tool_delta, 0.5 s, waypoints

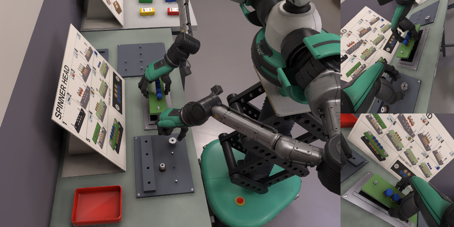R -38 749 782, 0 100 3, -99 1 -11, 52, tips 15 13 125, 24 80 125, 6 80 126, -10 43 56, -22 42 51. L 20 750 596, -1 100 -1, 83 0 -55, 34, tips 15 -22 125, 24 -71 125, 7 -71 125, -10 -40 66, -21 -40 59. Base. Camera 808, 1 74 67, 100 -2 0

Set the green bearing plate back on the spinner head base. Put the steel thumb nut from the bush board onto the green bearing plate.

R498499474500500500509t500494500i500505500m500506500r500500500l501499501 L500500500500500500501t500500500i500500500m500500500r500500500l499500500 B500500500
